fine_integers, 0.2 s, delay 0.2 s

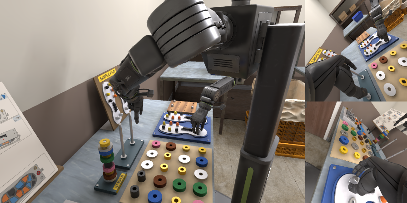R 163 18 45, 1 0 -100, 13 99 0, 27, tips 12 20 104, 20 59 106, 5 59 106, -9 33 54, -19 34 48. L 263 342 238, 0 0 -100, -54 84 0, 38, tips 13 -5 104, 12 -73 105, 5 -36 63, -9 -33 55, -18 -33 50. Base. Camera -195 779 572, 61 -69 -40, -76 -65 -3
16345,1802,4504,2012,31211,-63,2685,1203,1972,10387,1980,5940,10554,550,5895,10552,-859,3343,5383,-1854,3384,4786,26298,34174,23781,8794,-30144,44,3766,1261,-460,10435,1238,-7349,10525,549,-3623,6265,-878,-3344,5524,-1832,-3260,4987,0,0,0

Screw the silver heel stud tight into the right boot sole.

16566,1529,4515,-11811,29068,38,2669,1303,1970,10487,1949,5941,10573,553,5886,10555,-857,3358,5540,-1850,3382,4869,26332,34154,23770,8788,-30137,39,3747,1222,-395,10428,1223,-7415,10527,550,-3625,6275,-883,-3343,5527,-1810,-3262,4998,1,-2,1
